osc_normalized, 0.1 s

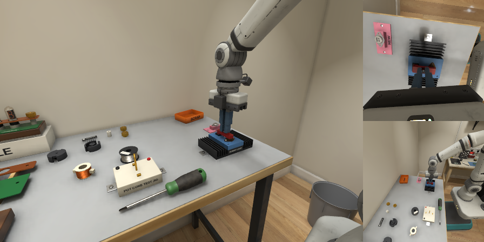R 449 -81 886, 1 1 -100, -100 -1 -1, 7. Base. Camera 128 344 1107, 74 -57 -35, -62 -78 -3

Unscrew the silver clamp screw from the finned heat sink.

[0.000, 0.000, 0.000, 0.004, -0.001, 0.280, 1.00, 0.000, 0.000, 0.000]
